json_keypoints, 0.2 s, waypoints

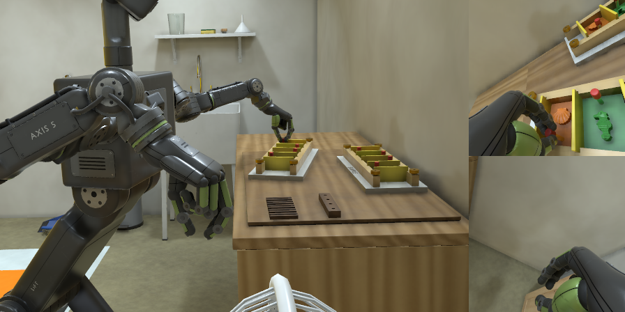R 369 -454 187, 0 0 -100, 100 9 0, 14, tips 15 32 124, 24 61 126, 7 62 125, -10 40 66, -21 39 60. L 247 805 86, 3 2 -100, -85 -52 -3, 4, tips 16 -38 124, 24 -57 125, 7 -58 125, -10 -43 56, -22 -42 51. Base. Camera 624 -1144 445, -27 94 -21, 96 27 -3
{"right": {"points": [369.0, -454.2, 307.1, 352.4, -455.7, 187.0, 386.4, -452.8, 187.1], "thumb": [14.8, 32.4, 124.1], "index": [23.7, 61.3, 125.7], "middle": [6.6, 61.7, 125.3], "ring": [-9.5, 39.9, 66.0], "little": [-21.4, 38.8, 59.6]}, "left": {"points": [243.3, 802.0, 206.2, 236.3, 798.3, 85.9, 256.8, 810.8, 86.7], "thumb": [15.7, -38.5, 123.7], "index": [23.5, -56.6, 124.9], "middle": [7.0, -58.3, 125.0], "ring": [-10.4, -42.7, 56.0], "little": [-21.8, -41.8, 51.1]}, "base": [0.0, 0.0, 0.000]}

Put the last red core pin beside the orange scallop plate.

{"right": {"points": [369.2, -455.0, 306.7, 352.6, -456.3, 186.7, 386.6, -453.2, 186.8], "thumb": [14.8, 32.5, 124.1], "index": [24.4, 61.6, 125.7], "middle": [6.6, 62.1, 125.4], "ring": [-9.6, 39.9, 65.5], "little": [-21.2, 38.7, 59.6]}, "left": {"points": [243.9, 803.1, 203.2, 237.6, 799.1, 83.0, 254.7, 809.5, 83.4], "thumb": [17.3, -56.0, 116.5], "index": [22.5, -49.6, 121.8], "middle": [5.0, -45.3, 117.0], "ring": [-10.6, -43.0, 55.8], "little": [-21.4, -41.8, 51.1]}, "base": [0.1, -0.5, 0.001]}
